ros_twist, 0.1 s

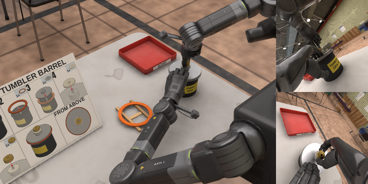R 546 -137 144, 0 0 -100, 59 -81 0, 27, tips 17 25 124, 23 66 125, 6 67 124, -10 40 63, -21 39 57. L 500 -83 84, 40 -69 -60, -29 53 -80, 60, tips 15 -9 125, 20 -85 126, 3 -85 125, -13 -85 122, -27 -87 109. Base. Camera -256 828 1062, 56 -50 -66, -66 -75 1

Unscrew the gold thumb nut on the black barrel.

right_twist: {linear: {x: -0.004, y: 0.003, z: 0.003}, angular: {x: 0.01, y: -0.01, z: 2.02}}
right_gripper: {position: 0.012}
right_thumb: {thumb_x: 0.000, thumb_y: 0.000, thumb_z: 0.000}
right_index: {index_x: 0.000, index_y: 0.000, index_z: 0.000}
right_middle: {middle_x: 0.000, middle_y: 0.000, middle_z: 0.000}
right_ring: {ring_x: 0.000, ring_y: 0.000, ring_z: 0.000}
right_little: {little_x: -0.009, little_y: 0.000, little_z: -0.004}
left_twist: {linear: {x: -0.001, y: -0.003, z: 0.001}, angular: {x: 0.00, y: 0.00, z: 0.00}}
left_gripper: {position: 0.045}
left_thumb: {thumb_x: 0.000, thumb_y: 0.000, thumb_z: 0.000}
left_index: {index_x: 0.000, index_y: 0.000, index_z: 0.000}
left_middle: {middle_x: 0.000, middle_y: 0.000, middle_z: 0.000}
left_ring: {ring_x: 0.000, ring_y: 0.000, ring_z: 0.000}
left_little: {little_x: 0.000, little_y: 0.000, little_z: 0.000}
cmd_vel: {linear: {x: 0.000, y: 0.000}, angular: {z: 0.00}}
